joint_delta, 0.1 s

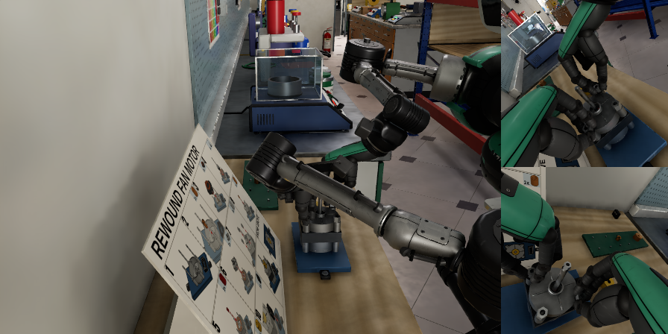R joints 111 25 -97 124 66 -106 144, 434 -28 953, 16 14 -98, 71 -71 1, 2, tips 14 38 124, 24 55 125, 6 55 124, -10 43 56, -22 42 51. L joints 86 35 -71 82 121 -79 -60, 495 33 952, -14 -16 -98, 24 95 -19, 1, tips 16 -39 123, 24 -55 126, 6 -56 124, -10 -42 56, -22 -42 51. Torso joints 212. Base. Camera 573 762 1363, 3 -92 -39, -100 -2 -3

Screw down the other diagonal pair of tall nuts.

R519501489503511514500498t501501499i500500500m500500500r500500500l500499501 L503504499510497505512499t500499500i499501499m500500500r500500500l501501501 T499 B500500500
